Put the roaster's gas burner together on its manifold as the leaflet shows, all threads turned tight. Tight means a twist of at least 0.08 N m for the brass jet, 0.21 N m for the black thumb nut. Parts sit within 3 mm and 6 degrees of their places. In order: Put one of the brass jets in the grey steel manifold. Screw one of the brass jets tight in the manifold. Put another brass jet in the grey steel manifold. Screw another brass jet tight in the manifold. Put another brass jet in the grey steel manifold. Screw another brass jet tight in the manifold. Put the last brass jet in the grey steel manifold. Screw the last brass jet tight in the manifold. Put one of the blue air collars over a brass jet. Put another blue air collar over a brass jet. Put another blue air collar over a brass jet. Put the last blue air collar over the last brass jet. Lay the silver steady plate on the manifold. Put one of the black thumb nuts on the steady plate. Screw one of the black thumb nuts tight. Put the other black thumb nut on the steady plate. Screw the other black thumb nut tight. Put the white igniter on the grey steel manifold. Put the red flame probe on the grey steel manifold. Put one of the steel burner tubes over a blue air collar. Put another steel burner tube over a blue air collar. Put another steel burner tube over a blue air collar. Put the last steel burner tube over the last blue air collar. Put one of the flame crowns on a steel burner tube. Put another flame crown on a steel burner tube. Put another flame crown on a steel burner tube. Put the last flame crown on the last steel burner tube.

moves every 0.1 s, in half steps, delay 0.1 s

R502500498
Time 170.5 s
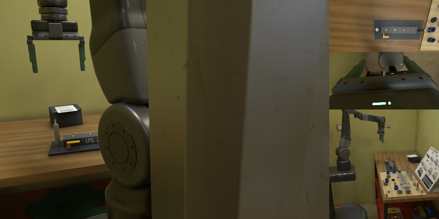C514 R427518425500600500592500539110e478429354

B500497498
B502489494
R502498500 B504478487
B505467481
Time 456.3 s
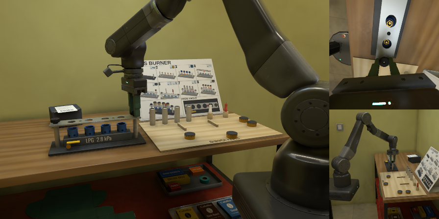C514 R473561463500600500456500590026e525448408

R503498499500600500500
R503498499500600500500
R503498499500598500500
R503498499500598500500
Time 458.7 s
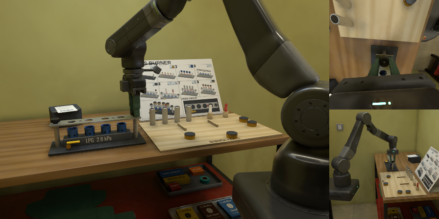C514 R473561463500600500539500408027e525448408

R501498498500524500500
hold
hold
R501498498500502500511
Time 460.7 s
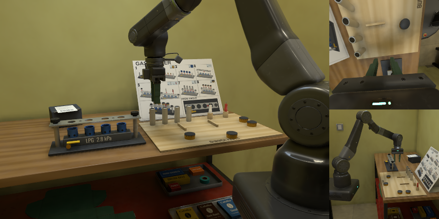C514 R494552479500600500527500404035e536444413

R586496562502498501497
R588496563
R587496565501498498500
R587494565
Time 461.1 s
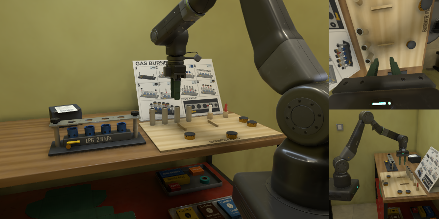C514 R515552495499600500528500404032e545445422

R586494562500498500497
R586496562
R586496562
R583502560501498498500
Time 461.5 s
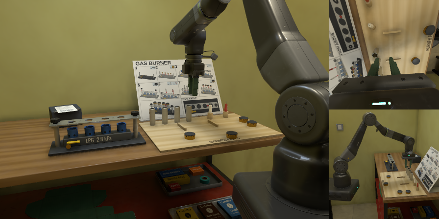C514 R531551508499600500529500404029e551447429

R574508554
R560520543
R546528532
R527530517
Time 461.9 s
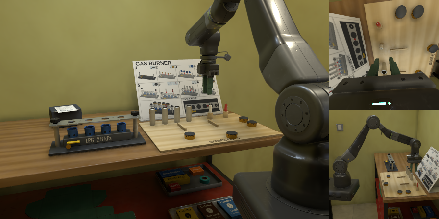C514 R549554521499600500530500405029e557453440

R511526505
R503516499
hold
hold
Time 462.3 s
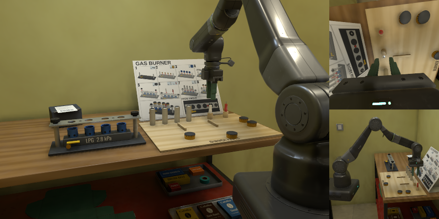C514 R551559522500600500530500405029e557455442

hold
hold
hold
R499498497
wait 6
R498516499
R497532501
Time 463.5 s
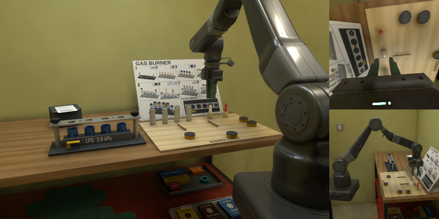C514 R551559522500600500530500405029e557455441

R499542502
R501542498
R501536498
R501526498
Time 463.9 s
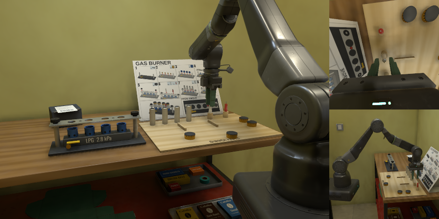C514 R551569523500600500530500405029e556459446

R501514498
hold
hold
R501498498500500500471
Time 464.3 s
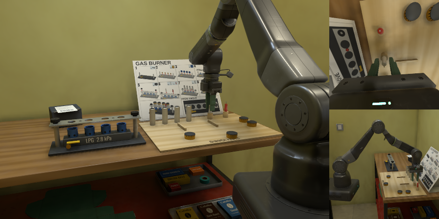C514 R551572523500600500530500405029e556460446

hold
hold
hold
hold
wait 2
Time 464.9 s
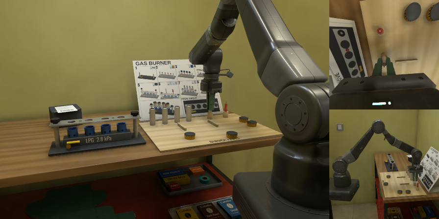C514 R551572523500600500530500405012e556460446

hold
R499478497
R499460497
R501450498
R499450497
R491458492
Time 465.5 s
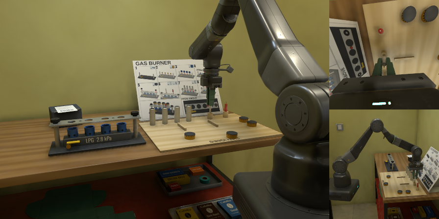C514 R551565522500600500530500405012e556457444

R479468482
R458474469
R439476454
R425480443
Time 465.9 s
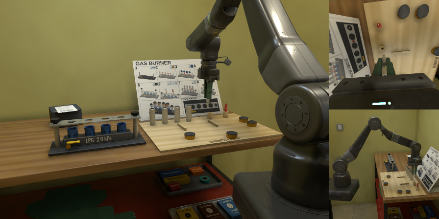C514 R546557519500600500530500405012e555453438

R420482440
R418484439
R418486436
R418484436
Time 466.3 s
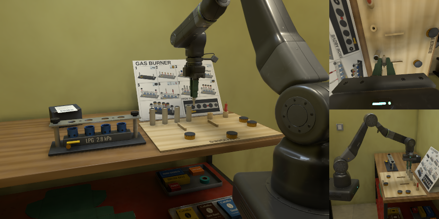C514 R528553506500600500530500405012e548448429

R417484437
R418484439
R418484439
R417484440
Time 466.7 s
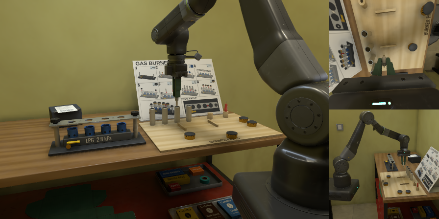C514 R509550493500600500530500405012e542445420

R416484442
R416482442
R415482444
R414482445
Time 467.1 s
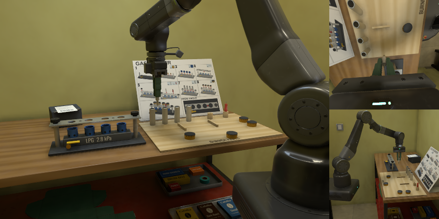C514 R490547480500600500530500405012e536444412

R413482447
R413480447
R411480450
R410480452
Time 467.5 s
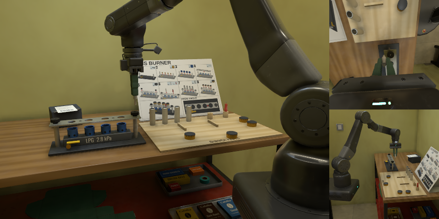C514 R471543468500600500530500405012e528445407

R410480455
R409480457
R410482459
R414488460
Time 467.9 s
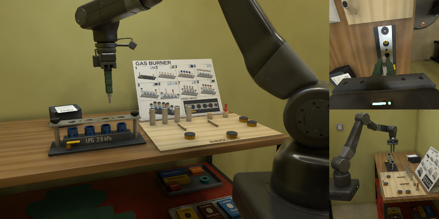C514 R450539458500600500530500405012e518450403

R422496462
R438508470
R456518479
R477524488
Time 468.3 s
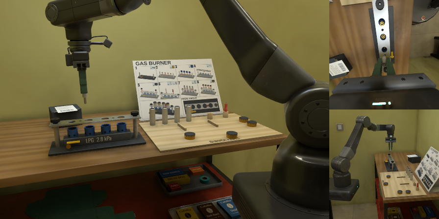C514 R433539451500600500530500405012e508457401

R492524495
R499514497
R501504498500498500500
hold
